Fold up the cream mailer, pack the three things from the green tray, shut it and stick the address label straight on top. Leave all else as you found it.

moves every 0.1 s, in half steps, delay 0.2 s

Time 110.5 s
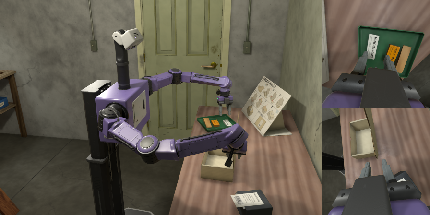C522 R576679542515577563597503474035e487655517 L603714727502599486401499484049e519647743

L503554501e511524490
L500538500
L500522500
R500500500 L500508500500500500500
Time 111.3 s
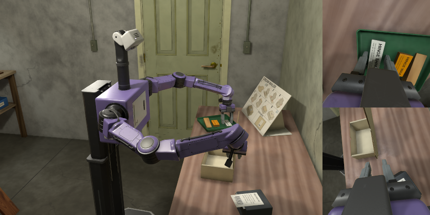C522 R576679542514577563597503474035e487655517 L605727725502599487401500485049e523652738

hold
hold
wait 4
L500480500
L500444500
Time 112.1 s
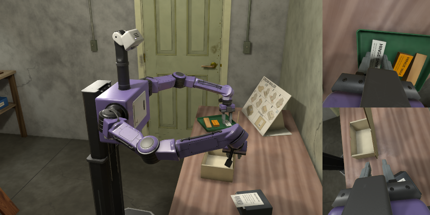C522 R576679542514577563597503474035e487655517 L606727725502599487401500485035e523652738

L500410500
L498390496
L493392479500494500500
L488410450500482500500
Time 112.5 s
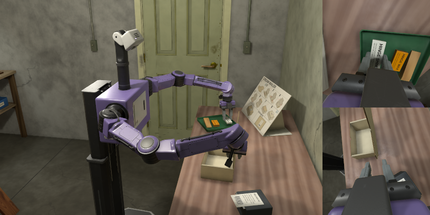C522 R576679542514577563597503474035e487655517 L606719725502599487401500485035e522649739

L477434413500470500500e485480515
L469458376498458501500e491488509
L463472350498450501500e498490501
L458480337498444501500e511486490
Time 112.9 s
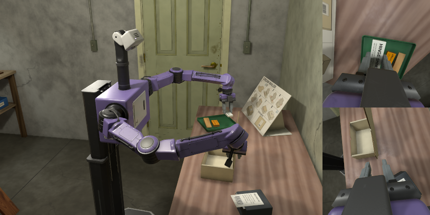C522 R576679542514577563597503474035e487655517 L604705717504599487403501476035e520644742

L455484332498442501500e519484481
L455484332498442501500e529482469
L455486332498442501500
L455484332500442500500
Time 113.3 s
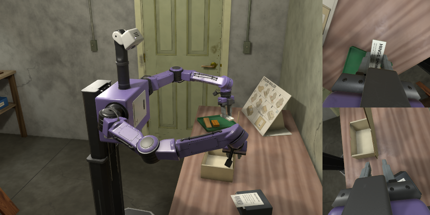C522 R576679542514577563597503474035e487655517 L597702692507599489414500448035e520642741

L457484331500440500500
L457484331500440500500e554468418
L455484332498440501500
L454486333498442501500
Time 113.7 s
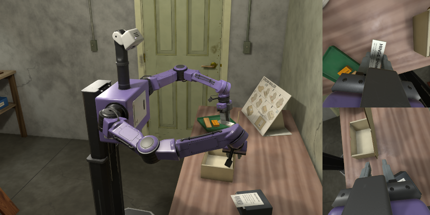C522 R576679542514577563597503474035e487655517 L591699666511599492435501424035e527638733

L455488336498448501500e546462384
L455490341500456500500e538466379
L457496344499468498500e532476375
L458500350499480498500e524484377
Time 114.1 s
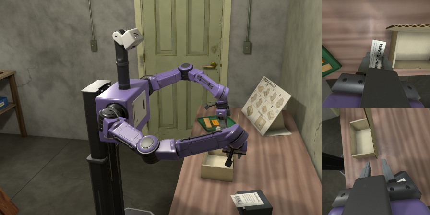C522 R576679542514577563597503474035e487655517 L584697639512599495461500408035e536632717

L458506355e516492379
L458508359e510500380
L461516369497498499500e504510387
L466528387
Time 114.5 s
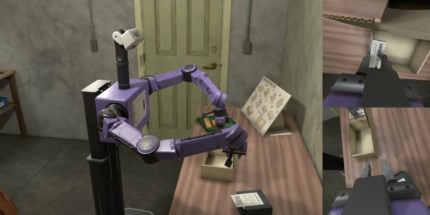C522 R576679542514577563597503474035e487655517 L577697616513599497471501404035e540629697

L475550416
L486574451
L493594479e506550472
L500604496e507558487
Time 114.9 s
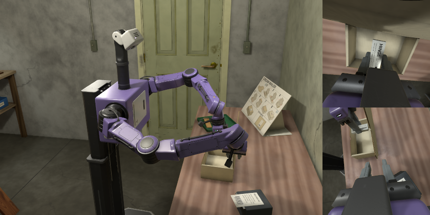C522 R576679542515577563597503474035e487655517 L572702598513599497472500404035e540631680

L501598502
L501582502
L500566500500500500500
L500556500
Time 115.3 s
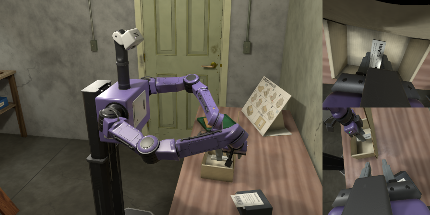C522 R576679542514577563597503474035e487655517 L572718597513599496472500404035e541638676

L500542500
hold
L501512502
hold
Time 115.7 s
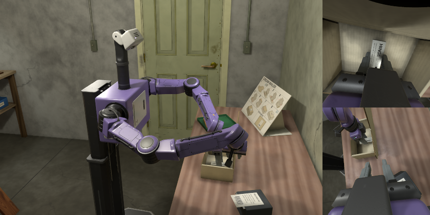C522 R576679542514577563597503474035e487655517 L572726597513599496472500404035e541643675

L498500501
hold
hold
L500500500500500500510
L500500500500500500509
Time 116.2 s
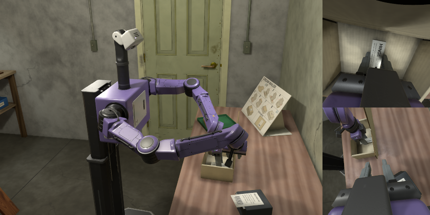C522 R576679542514577563597503474035e487655517 L572727597513599496472500404035e541644674

hold
hold
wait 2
L500476500e501494506
L500436500e500472513
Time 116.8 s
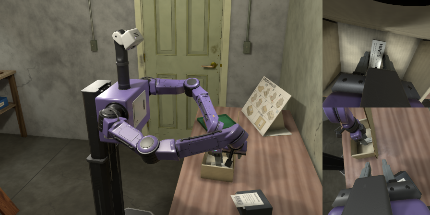C522 R576679542514577563597503474035e487655517 L572727597513599496472500404044e541644674

L500398500e499452516
L501374502e496436518
L500372509500502500500e494434523
L499380523500506500500e495440534
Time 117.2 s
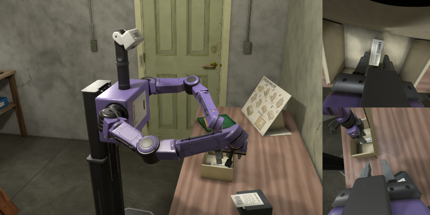C522 R576679542514577563597503474035e487655517 L572718597513599496472500404044e541641676

L499406555500514500506e497452567
L498440600501524502500e498470609
L499472640501532502504e494490645
L499490667501538502500e484506668
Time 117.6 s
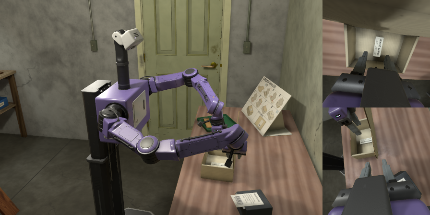C522 R576679542514577563597503474035e487655517 L572700601514599495468500405050e541631681

L498500679500542500505e470518676
L498504682500542500500e454528672
L497504680503544501505e439530665
L495506681503544501500e425534654
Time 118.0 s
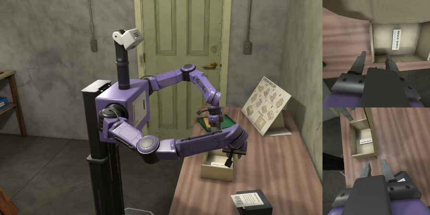C522 R576679542514577563597503474035e487655517 L572697626512599492450499414059e539630706

L496504683503544501505e411538645
L496504683501542502500e402542632
L497504684501542502505
L496506683503542501500
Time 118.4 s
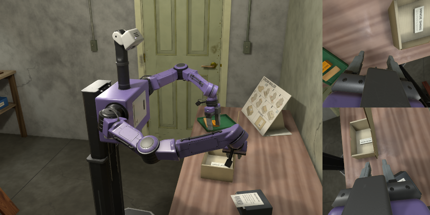C522 R576679542514577563597503474035e487655517 L572698654510599490431500428069e528635731

L496506683503544501505
L496506683503544501500
L497504682501544502505
L498504683500542500500
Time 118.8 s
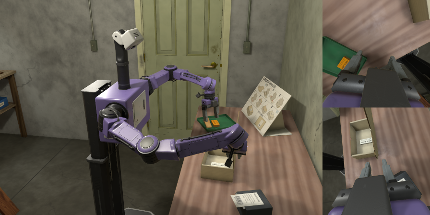C522 R576679542514577563597503474035e487655517 L571698682508599488416500445079e511641749

L497506684500542500505
L497506684502542499500
L495506685503544501505
L497504684503544501500
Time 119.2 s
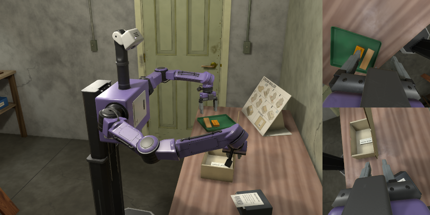C522 R576679542514577563597503474035e487655517 L571698711505599486406500466089e496647757

L495504656503536501500
L497504603
hold
hold
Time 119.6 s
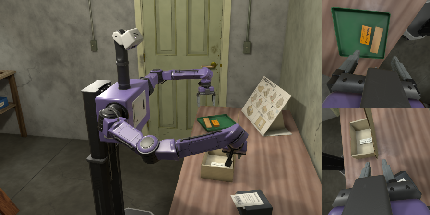C522 R576679542514577563597503474035e487655517 L571699737502599486401500488094e487650759

hold
hold
hold
L498500501500502500500
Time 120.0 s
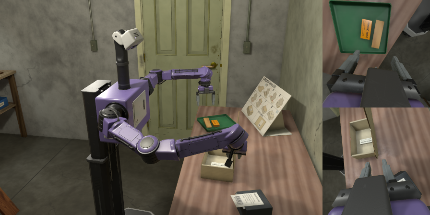C522 R576679542514577563597503474035e487655517 L570699741501599486400500490094e487650760

L500506500
L500536496
L502572490500500500460
L501600488
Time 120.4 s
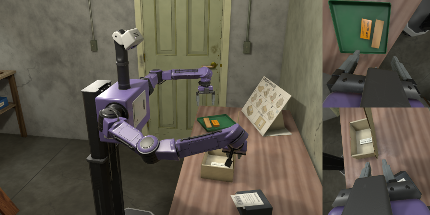C522 R576679542514577563597503474035e487655517 L570699741501599486400500491094e487650760

L502610487
L501598493
L500582496
L499568498
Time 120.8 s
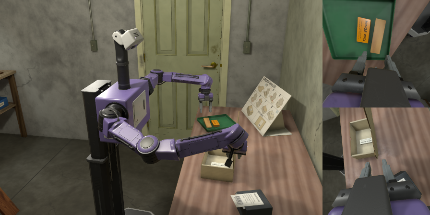C522 R576679542514577563597503474035e487655517 L571714739501599486400500491054e487651759

L499560498
L500542500
hold
hold
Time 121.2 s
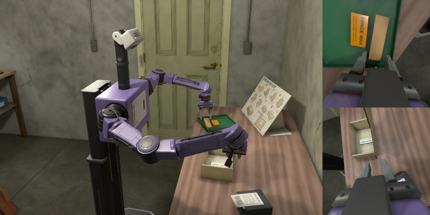C522 R576679542515577563597503474035e487655517 L571725739501599486400500491054e489651759

hold
hold
L500500500500500500479
hold
hold
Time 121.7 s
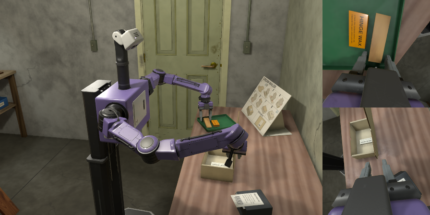C522 R576679542514577563597503474035e487655517 L571727739501599486400500491054e490651759

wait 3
L500500500500500500495
hold
hold
L500500500500500500504
L500480500
L500446500
L499410498
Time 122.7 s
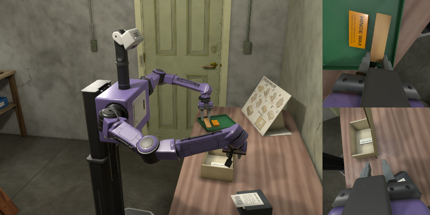C522 R576679542514577563597503474035e487655517 L571727739501599486400500491035e490651759

L498390496
L498394479500494500500
L500410448500484500500
L500434410501472502500
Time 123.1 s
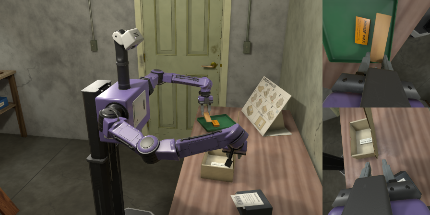C522 R576679542514577563597503474035e487655517 L571714739502599486400500491035e488651759

L502456373501460502500
L501472346498450501500
L500482331498446501500
L500486326497444499500
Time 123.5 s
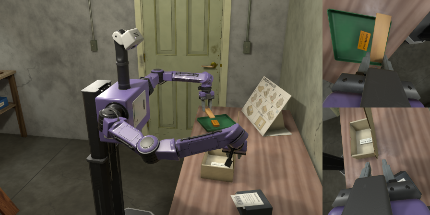C522 R576679542514577563597503474035e487655517 L571704725503599488403500475035e489650759

L500486326498444501500
L500486326497444499500e592470456
L501486324498442501500
L501488324497442499500
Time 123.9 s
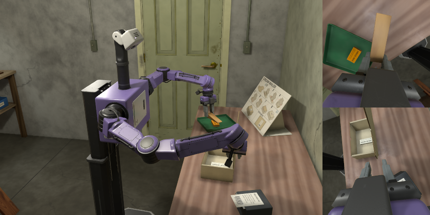C522 R576679542514577563597503474035e487655517 L571701698507599489415500448035e499646756

L501488324497442499500
L499486325499444498500
L499486325499444498500e604454383
L499486325499444498500e596456369
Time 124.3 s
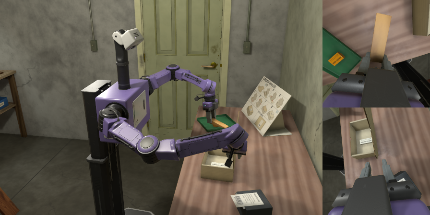C522 R576679542514577563597503474035e487655517 L572699671510599492435500424035e515640746

L496488328497448499500e585460359
L491490331497456499500e570464358
L484492339497466499500e555468359
L476498346497478499500e542476363
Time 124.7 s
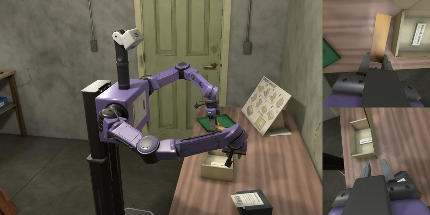C522 R576679542514577563597503474035e487655517 L571697644512599495460501408035e531633726

L468502352e531486369
L464504357e522492369
L460504358e513496369
L458506359e504498369
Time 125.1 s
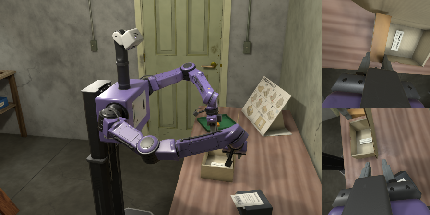C522 R576679542514577563597503474035e487655517 L567697620513599497471500404035e539628704

L458506359e496504367
L463514368e491514374
L468526386e488522389
L476548415e490532415
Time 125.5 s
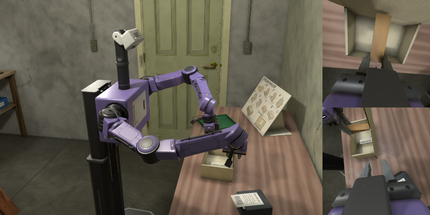C522 R576679542514577563597503474035e487655517 L561698598513599497472500404035e540628684

L488572450e496544445
L495592478e502552470
L502604495e504554482
L502598499500500500500e502552487
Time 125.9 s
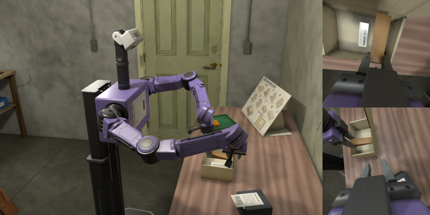C522 R576679542515577563597503474035e487655517 L557706585513599496472500404035e538632669

L500582500
L500566500
L500554500
L501542502
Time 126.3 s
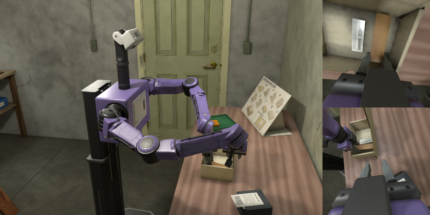C522 R576679542514577563597503474035e487655517 L557721585513599496472500404035e539640666

hold
hold
hold
hold
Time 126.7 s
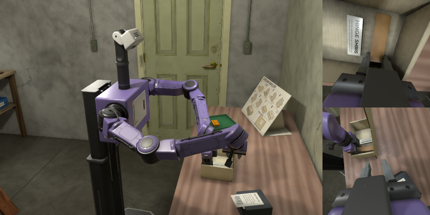C522 R576679542514577563597503474035e487655517 L557727585513599496472500404035e539644665

hold
hold
L500500500500500500510
L500500500500500500509
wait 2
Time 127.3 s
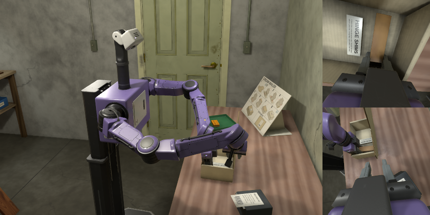C522 R576679542514577563597503474035e487655517 L557727585513599496472500404044e539644665

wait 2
L500478500
L500438500e502472512
L500396500e500446518
L498372501e499436519
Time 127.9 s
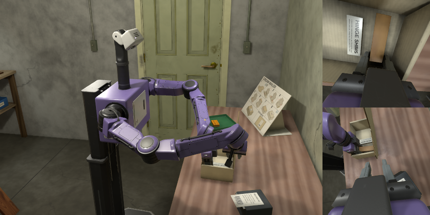C522 R576679542514577563597503474035e487655517 L557726585513599496472500404044e539644665

L500370509500502500500e497432524
L504380525500506500500e500440538
L511408560500514500506e506452569
L520442604500524500500e513470613
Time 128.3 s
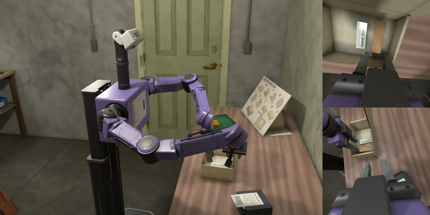C522 R576679542514577563597503474035e487655517 L557707585513599496471500404044e539635668

L527472644500532500505e514490648
L533492668501538502500e506506668
L534500678501542502505e493520677
L532504679503542501500e477528677
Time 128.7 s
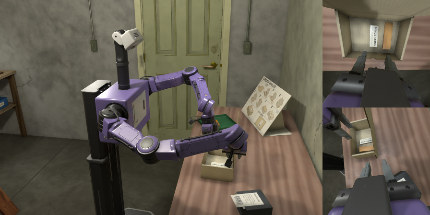C522 R576679542514577563597503474035e487655517 L561698601513599494459500409055e540629683

L531504680503542501505e461532671
L531504680502542499500e445534664
L533504681502542499504e434538651
L534506683503542501500e423538642
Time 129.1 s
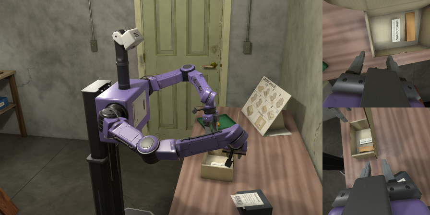C522 R576679542514577563597503474035e487655517 L566698628511599491440500420065e538632710

L532506684503542501505e416538625
L532506684501542502500
L532504682501544502505
L531504682501544502500
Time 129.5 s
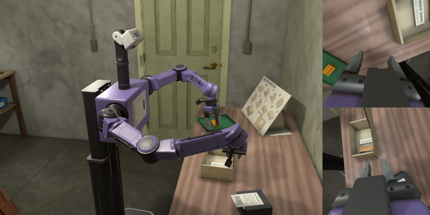C522 R576679542514577563597503474035e487655517 L571698657509599489423500436074e527638733

L531504682503544501505
L534504683502542499500
L534504683502542499505
L532506684502542499500
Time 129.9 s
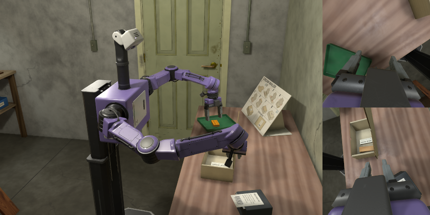C522 R576679542514577563597503474035e487655517 L576698684506599487410500456084e513642747

L531506682502542499505
L532504682501542502500
L526504653501534502500
L516502600500522500500
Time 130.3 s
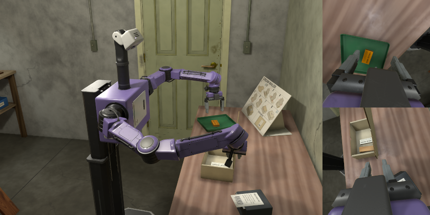C522 R576679542515577563597503474035e487655517 L582699713503599486403500477094e503645754

L507502548502512499500
hold
hold
hold
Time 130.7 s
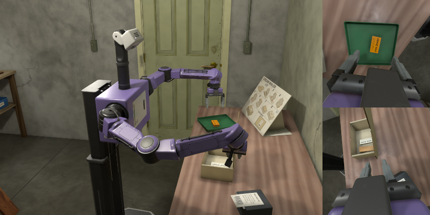C522 R576679543514577563597503474035e487655517 L584699729501599486401500490094e502645754

hold
L502536495
L502572490500500500465
L501604484
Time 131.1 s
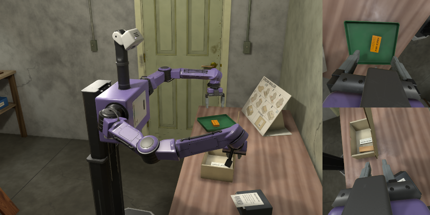C522 R576679542514577563597503474035e487655517 L584699729501599486400500490094e502645754

L501612484
L501600488
L499582494
L499568498
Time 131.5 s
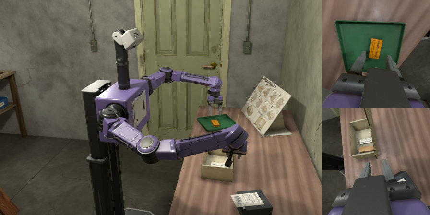C522 R576679542514577563597503474035e487655517 L585714727501599486400499490059e503646754

L497558499
L500542500
hold
hold
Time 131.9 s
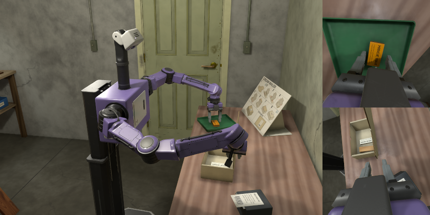C522 R576679542515577563597503474035e487655517 L585725726501599486400500491059e505648753

hold
hold
L500498500500500500478
hold
